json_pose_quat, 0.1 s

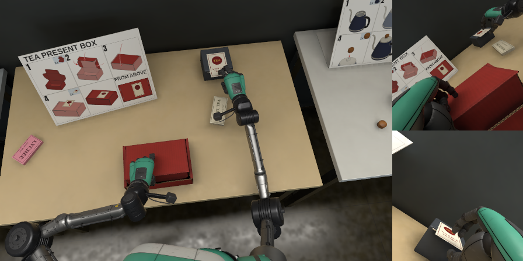R 827 -239 894, 71 16 -69, 69 5 72, 29, tips 15 25 124, 24 69 125, 6 69 125, -10 40 66, -22 39 59. L 485 57 906, 25 -8 -97, -96 8 -26, 46, tips 15 -4 125, 15 -87 126, 6 -43 70, -10 -40 62, -21 -40 56. Base. Camera 190 -62 1898, 39 -4 -92, -12 -99 0
{"right": {"position": [0.827, -0.239, 0.894], "rotation": [0.231, 0.609, 0.688, 0.321], "gripper": 0.029, "thumb": [0.015, 0.025, 0.124], "index": [0.024, 0.069, 0.125], "middle": [0.006, 0.069, 0.125], "ring": [-0.010, 0.040, 0.066], "little": [-0.022, 0.039, 0.059]}, "left": {"position": [0.485, 0.057, 0.906], "rotation": [0.064, -0.667, 0.734, -0.115], "gripper": 0.046, "thumb": [0.015, -0.004, 0.125], "index": [0.015, -0.087, 0.126], "middle": [0.006, -0.043, 0.070], "ring": [-0.010, -0.040, 0.062], "little": [-0.021, -0.040, 0.056]}, "base": [0.000, 0.000, 0.000]}

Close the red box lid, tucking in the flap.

{"right": {"position": [0.834, -0.239, 0.886], "gripper": 0.030, "thumb": [0.015, 0.024, 0.124], "index": [0.024, 0.068, 0.125], "middle": [0.006, 0.070, 0.125], "little": [-0.021, 0.039, 0.059]}, "left": {"position": [0.484, 0.058, 0.902], "rotation": [0.054, -0.668, 0.735, -0.104], "thumb": [0.014, -0.003, 0.125], "index": [0.015, -0.086, 0.126], "middle": [0.006, -0.043, 0.071], "ring": [-0.010, -0.041, 0.063], "little": [-0.021, -0.039, 0.057]}}
